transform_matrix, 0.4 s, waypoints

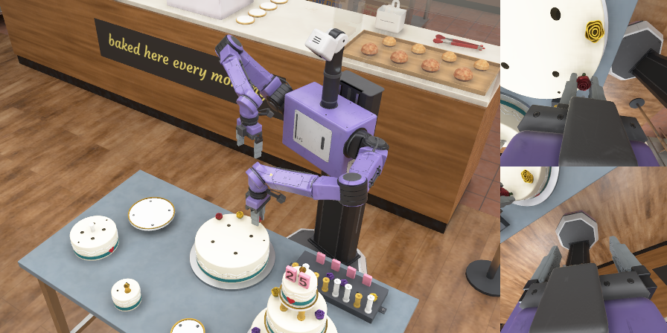R 335 -130 1006, 0 0 -100, 0 -100 0, 94. L 456 72 852, 0 0 -100, -95 -30 0, 26. Base. Camera 1371 1136 2202, -50 -61 -62, -78 63 1
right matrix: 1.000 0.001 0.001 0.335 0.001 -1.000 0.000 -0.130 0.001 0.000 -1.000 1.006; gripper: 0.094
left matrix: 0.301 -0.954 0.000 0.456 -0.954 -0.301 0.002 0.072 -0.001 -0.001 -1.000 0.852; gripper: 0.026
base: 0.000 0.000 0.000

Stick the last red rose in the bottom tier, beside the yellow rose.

right matrix: 1.000 0.001 0.001 0.334 0.001 -1.000 0.000 -0.130 0.001 0.000 -1.000 1.006
left matrix: 0.303 -0.953 0.004 0.456 -0.953 -0.303 -0.004 0.072 0.005 -0.003 -1.000 0.834; gripper: 0.000
